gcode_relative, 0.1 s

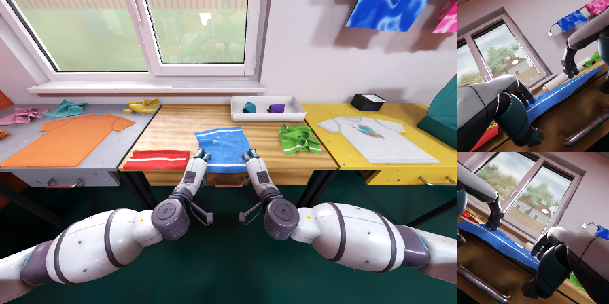R 688 -78 754, 75 13 -64, 64 11 76, 65, tips 21 15 153, 30 100 154, 6 101 154. L 687 94 753, 75 -11 -65, -64 12 -76, 64, tips 21 -16 153, 30 -100 154, 5 -101 155. Base. Head 0 42. Camera 266 0 1221, 74 0 -67, 0 -100 0

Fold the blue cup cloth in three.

T1 G91 G1 X-0.5 Y-1.0 Z0.6 A0.0 B0.0 C0.0 S55.8
T2 G91 G1 X-0.1 Y1.0 Z0.4 A0.0 B0.0 C0.0 S55.4
